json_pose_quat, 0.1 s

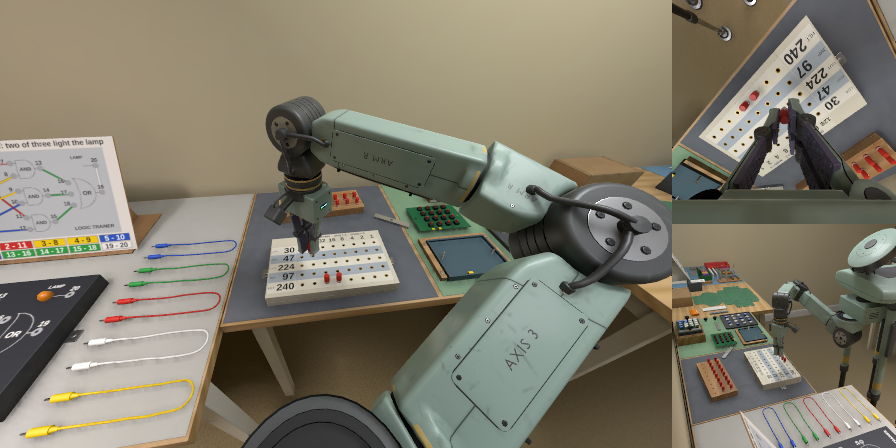R 590 -6 117, 1 0 -100, 70 71 1, 10. Base. Head -8 40. Camera 240 -12 461, 76 -11 -64, -14 -99 0
{"arm": {"position": [0.590, -0.006, 0.117], "rotation": [0.007, 0.381, 0.925, 0.001], "gripper": 0.010}, "base": [0.000, 0.000, 0.000], "head": [-0.142, 0.694]}

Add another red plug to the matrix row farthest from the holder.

{"arm": {"position": [0.556, -0.008, 0.108], "rotation": [-0.001, 0.388, 0.922, -0.001], "gripper": 0.000}}
